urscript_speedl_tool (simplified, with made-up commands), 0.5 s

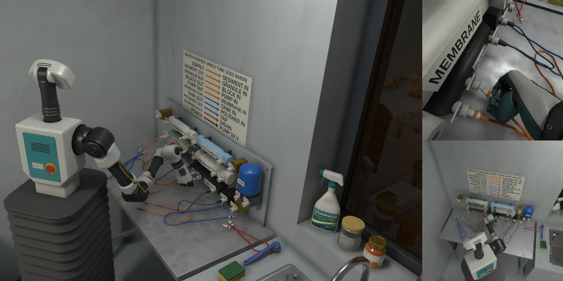R -67 1109 1741, 13 83 54, 51 41 -76, 0, tips 17 37 106, 19 53 109, 7 45 63, -10 44 56, -22 42 51. Base. Camera 1970, 2 44 90, 100 -5 0

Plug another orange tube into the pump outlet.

speedl(in_tool([0.001, 0.004, -0.012, 0.00, 0.00, 0.00]), a=5)
rq_move(255)
set_thumb([0.001, 0.002, -0.002])
set_index([-0.001, -0.003, -0.003])
set_middle([0.000, 0.000, 0.000])
set_ring([0.000, 0.000, 0.000])
set_little([0.000, 0.000, 0.000])
set_base([0.000, 0.000, 0.000])
